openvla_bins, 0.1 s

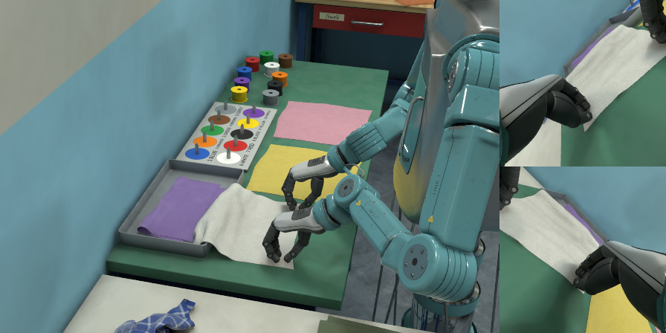R 112 89 1672, -18 84 52, -95 -28 11, 6, tips 15 38 123, 21 59 126, 4 59 126. L 70 183 1504, -19 83 52, 95 28 -10, 6, tips 15 -38 124, 21 -59 125, 4 -59 125. Base. Camera 917, 2 -87 -49

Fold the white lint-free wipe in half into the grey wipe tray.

133 128 127 128 130 126 80 128 126 128 128 128 128 128 128 128 133 128 126 128 128 128 72 128 128 128 128 128 128 128 128 128 128 128 128
